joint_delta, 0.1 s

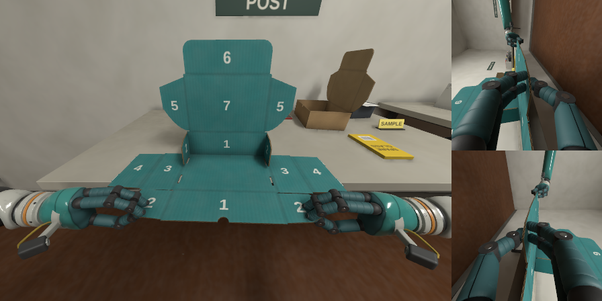R joints 12 36 -10 83 118 -72 -96, 394 -174 801, 16 97 -18, 2 18 98, 0, tips 0 -9 145, 12 7 146, -12 7 147. L joints 15 34 -8 79 116 -77 -96, 402 176 803, 12 -98 -17, -1 17 -99, 0, tips 0 9 145, 12 -5 147, -12 -6 147. Torso joints 480. Base. Head 0 30. Camera 199 0 1060, 87 0 -50, 0 -100 0

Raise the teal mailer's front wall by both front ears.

R507506495496508494543500t500526483i500478488m500478487 L504505496500507498544500t500473483i500521488m500522487
